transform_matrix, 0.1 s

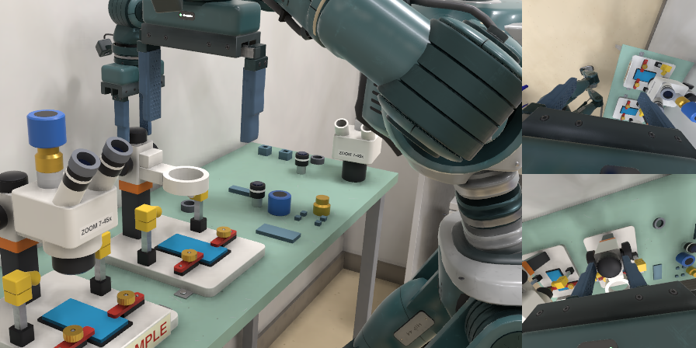R 542 -54 196, 0 0 -100, -37 -93 0, 48. L 329 366 351, 1 -1 -100, 94 -35 1, 110. Base. Camera 175 1018 541, 12 -93 -35, -99 -15 4
right matrix: 0.928 -0.372 0.005 0.542 -0.372 -0.928 -0.001 -0.054 0.005 -0.001 -1.000 0.196; gripper: 0.048
left matrix: 0.350 0.937 0.007 0.329 0.937 -0.350 -0.005 0.366 -0.002 0.008 -1.000 0.351; gripper: 0.110
base: 0.000 0.000 0.000

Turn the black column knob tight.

right matrix: 0.993 0.120 0.004 0.543 0.120 -0.993 0.001 -0.054 0.004 -0.001 -1.000 0.196
